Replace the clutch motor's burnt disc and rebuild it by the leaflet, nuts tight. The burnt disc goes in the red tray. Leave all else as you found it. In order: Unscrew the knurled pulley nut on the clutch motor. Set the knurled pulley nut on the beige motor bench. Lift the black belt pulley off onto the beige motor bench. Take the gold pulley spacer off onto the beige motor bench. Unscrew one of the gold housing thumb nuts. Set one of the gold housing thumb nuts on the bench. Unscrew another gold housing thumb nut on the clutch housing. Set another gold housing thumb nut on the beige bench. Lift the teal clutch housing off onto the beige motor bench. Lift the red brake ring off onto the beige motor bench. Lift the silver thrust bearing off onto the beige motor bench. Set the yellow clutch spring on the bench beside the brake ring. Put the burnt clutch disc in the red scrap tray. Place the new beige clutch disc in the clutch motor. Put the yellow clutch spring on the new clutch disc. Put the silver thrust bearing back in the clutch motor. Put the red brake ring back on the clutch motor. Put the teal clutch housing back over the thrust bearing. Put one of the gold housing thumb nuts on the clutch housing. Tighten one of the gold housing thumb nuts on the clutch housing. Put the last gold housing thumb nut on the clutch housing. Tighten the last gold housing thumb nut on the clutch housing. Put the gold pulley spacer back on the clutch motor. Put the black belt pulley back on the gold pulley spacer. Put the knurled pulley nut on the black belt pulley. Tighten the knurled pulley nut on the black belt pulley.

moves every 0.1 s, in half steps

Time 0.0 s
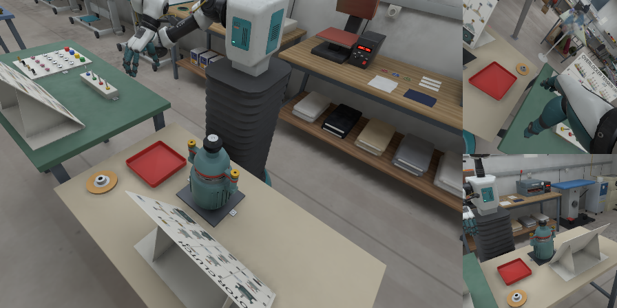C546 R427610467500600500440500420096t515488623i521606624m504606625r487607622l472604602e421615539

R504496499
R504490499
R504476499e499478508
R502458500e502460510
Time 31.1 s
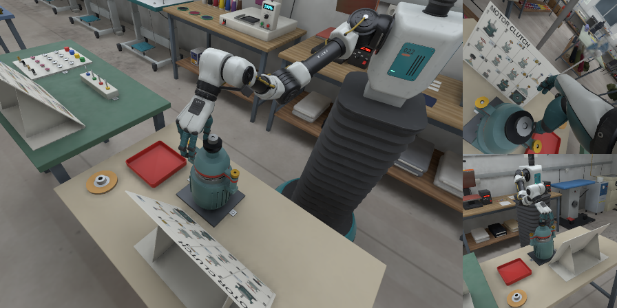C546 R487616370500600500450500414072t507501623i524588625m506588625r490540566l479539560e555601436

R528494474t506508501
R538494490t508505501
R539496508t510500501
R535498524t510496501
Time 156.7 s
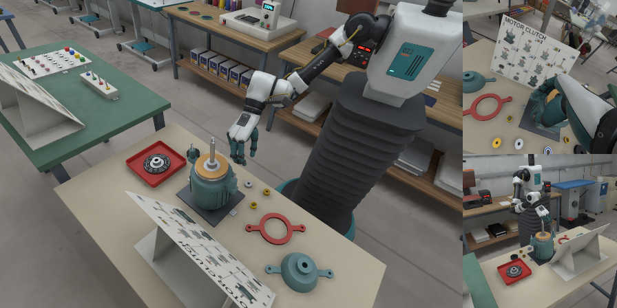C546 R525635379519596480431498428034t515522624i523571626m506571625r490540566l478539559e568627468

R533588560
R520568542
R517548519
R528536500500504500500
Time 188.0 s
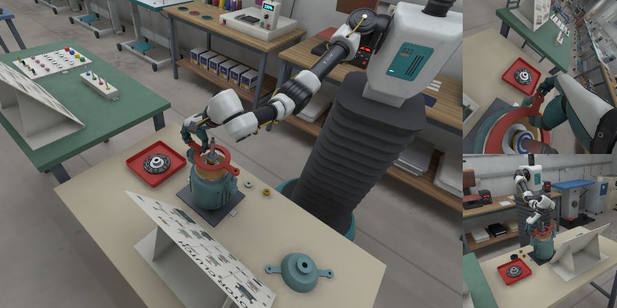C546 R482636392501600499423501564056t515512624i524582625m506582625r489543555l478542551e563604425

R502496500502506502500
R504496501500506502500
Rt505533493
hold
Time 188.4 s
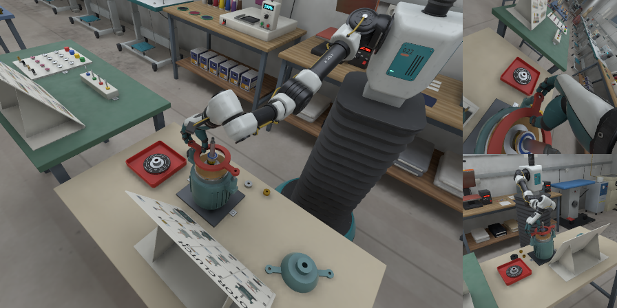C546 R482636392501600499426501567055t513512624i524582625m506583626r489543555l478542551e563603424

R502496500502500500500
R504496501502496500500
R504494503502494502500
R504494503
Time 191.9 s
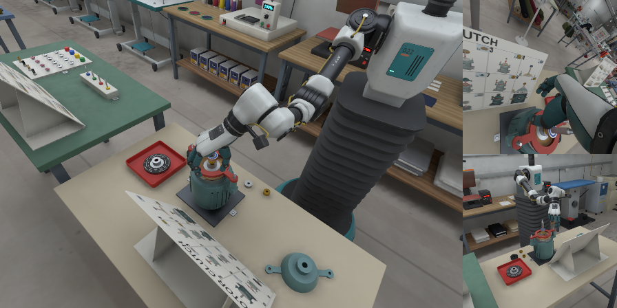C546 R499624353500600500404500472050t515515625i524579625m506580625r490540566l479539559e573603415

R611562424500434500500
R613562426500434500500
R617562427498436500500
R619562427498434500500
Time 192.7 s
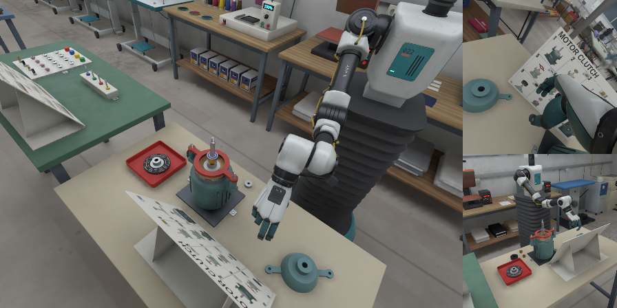C546 R541649327500600500458500409050t515515625i524579625m506580625r490540566l479539559e595616412

R621564438498436500500
R621568440500440500500
R612564447500454500500
R598562455500470500500
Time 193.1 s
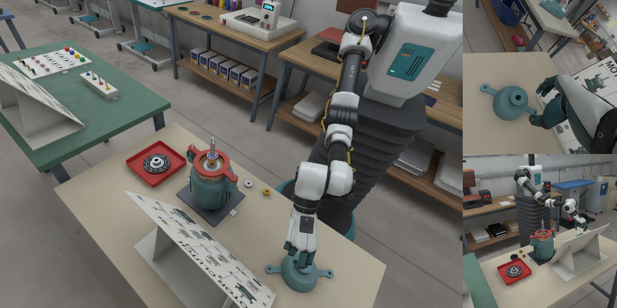C546 R563662316500600501492501400050t515515625i524579625m506580625r490540566l479539559e602614408

R567554470498486500500
R537544485
R513526496
R504510501
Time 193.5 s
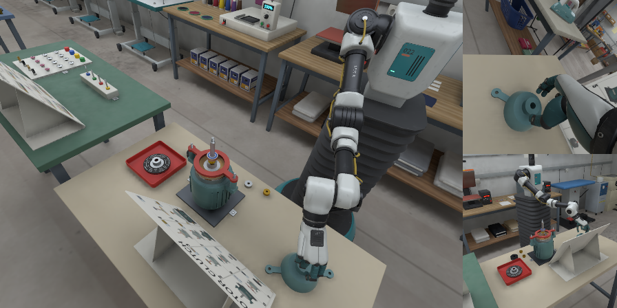C546 R569670313500600500496500400050t515515625i524579625m506580625r490540566l479539559e605613406

hold
hold
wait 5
R502516502
R502534502
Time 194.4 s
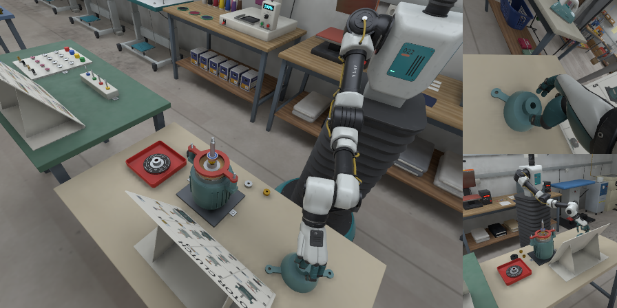C546 R569670313500600500496500400050t515515625i524579625m506580625r490540566l479539559e605613406

R502542502
R500530500
R502516500
hold
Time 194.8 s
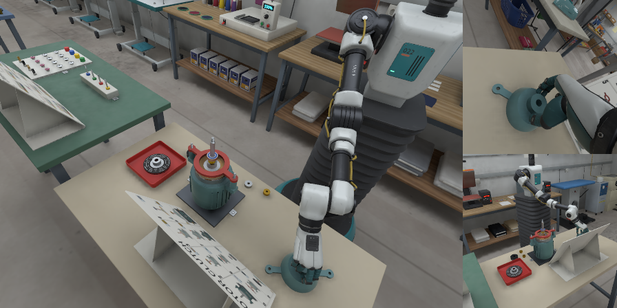C546 R569677313500600500495500400050t515515625i524579625m506580625r490540566l479539559e604611405

hold
Rt500506500i500494500m500495500
Rt500512500i500488500m500489500
Rt500512500i500488500m500489500
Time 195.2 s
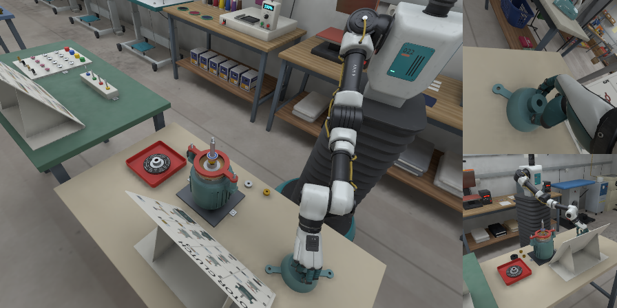C546 R569677313500600500495500400040t515519625i524574625m506575625r490540566l479539559e604611406

R502496500t500501500i500499500m500496501
Rt501513496i499496498m500498498r500500498
Rt502527492i498489497m500492496r500500497l501501498
Rt502528492m500491496
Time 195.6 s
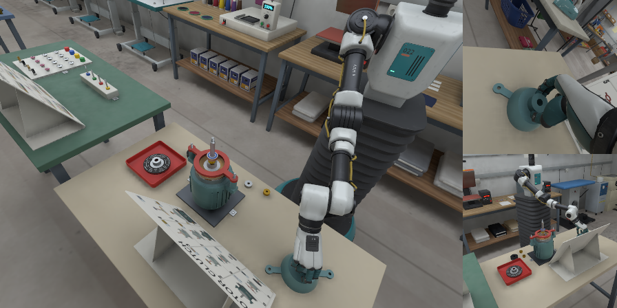C546 R569678313500600500495500400036t515522624i524573625m506573625r490540564l479539558e604611405

Rt502525493i499486497m500489497r500500497l501501497
Rr500500497
Rl500500498
Rr500500497l500500498
hold
Rr500500497l500500498
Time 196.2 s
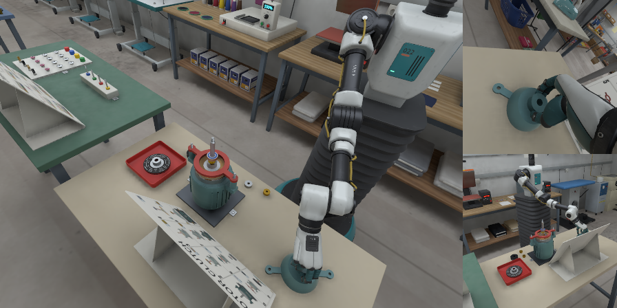C546 R569678313500600500495500400035t515522624i525572625m506572625r491540560l479540554e604611406

R504496501500498500500
R504494501r499501498l500501498
hold
hold
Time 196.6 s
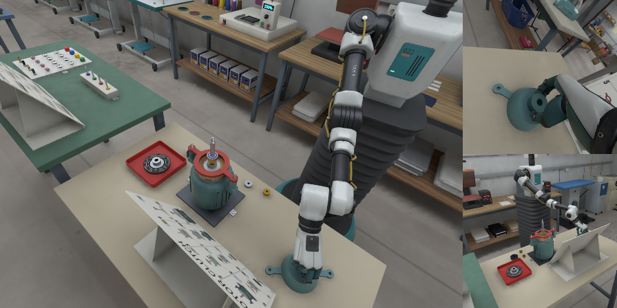C546 R569678313500600500496500400035t515522624i525572625m506572625r490541558l479541552e604611405

R502472500t503525493r500501499l500501499
R499448504
R484410510500504502500
R466386521500508502500t503528491i497485496m499487495r500501499
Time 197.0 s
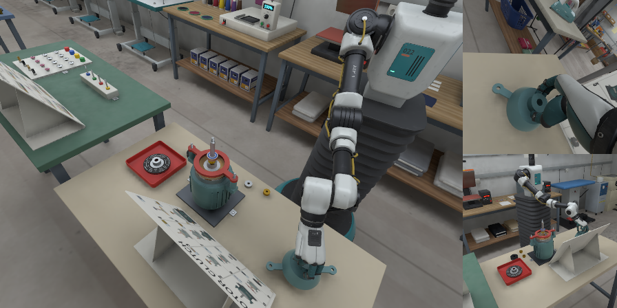C546 R568671313500600500496500400035t515522624i525572625m507572625r490542557l478542551e605613407

R446368534500514500500t504531490i497483496m499485495
R434366544500520500500t504534488i497481495m499484494r500501499
R429370552500522500500
R425376555502524500500
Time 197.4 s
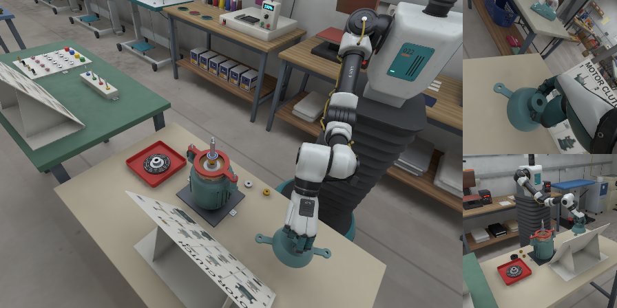C546 R555645322500600499483499401035t516522624i524572625m505572625r490543556l478542551e602615409

R422376561502524500500
R419380562500524500500
R419384568500524500500
R416388572500524500500
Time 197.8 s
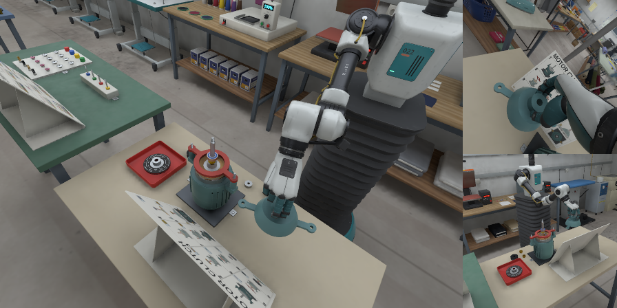C546 R540624334500600500468500405035t516522624i524572625m505572625r490543556l478542551e592613411

R415392578502524500500
R415398580500522500500
R414404586500522500500
R413412590500522500500
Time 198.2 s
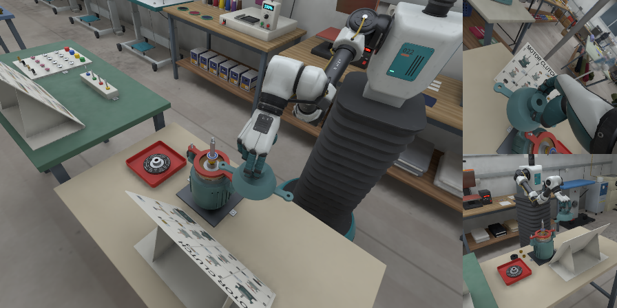C546 R523606349500600499454500411033t516523624i524572625m505570624r490543556l478542551e577608415

R412422596502524500500
R411432602502524500500
R413452606500524500500t502533488m501487495
R416474608500522500500
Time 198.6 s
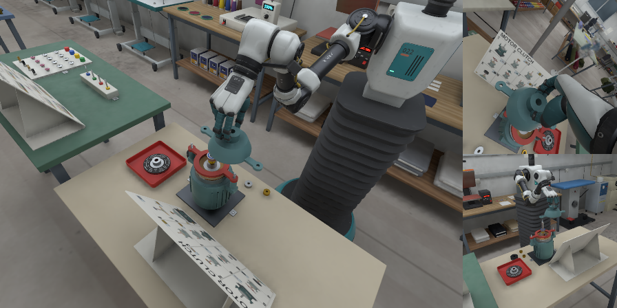C546 R506596367500600500441500419033t515523624i524572625m506570624r490543556l478542551e562603425

R431510594500518500500
R448540575500512500500
R471556542500506500500
R489550519
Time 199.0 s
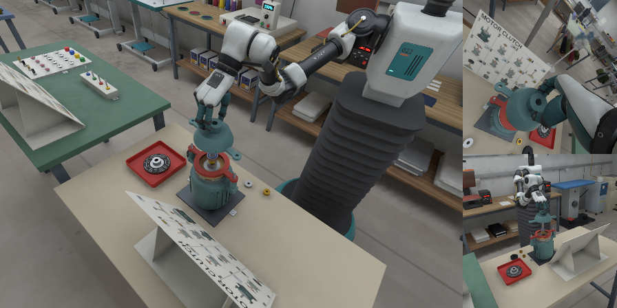C546 R497604380500600500436500424033t515523624i524572625m506571624r490543556l478542551e554605442

R501530504
hold
hold
hold
hold
